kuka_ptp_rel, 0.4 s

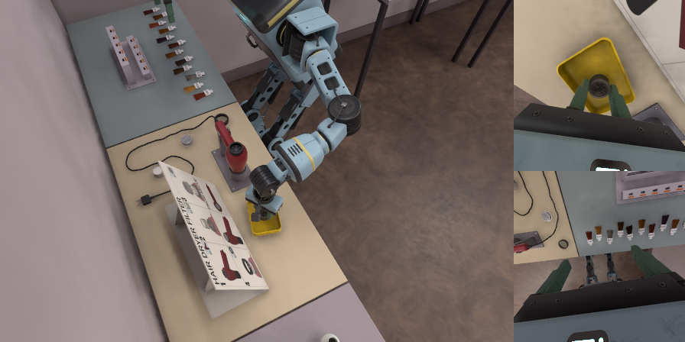R joints 154 26 -89 96 -55 102 -106, 422 -92 385, 0 0 -100, 0 -100 0, 110. L joints 122 80 -109 81 93 -76 28, 448 604 40, 0 0 -100, 46 -89 0, 36. Torso joints 394. Base. Camera 748 1063 1165, -27 -46 -84, -85 52 -1

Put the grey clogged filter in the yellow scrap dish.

R: PTP_REL {A1 -0.02, A2 -0.10, A3 -0.01, A4 -0.12, A5 -0.02, A6 0.02, A7 -0.03}
L: PTP_REL {A1 -1.37, A2 -0.50, A3 -0.30, A4 -0.69, A5 0.29, A6 1.62, A7 -0.24}
L: GRIP(30.8)
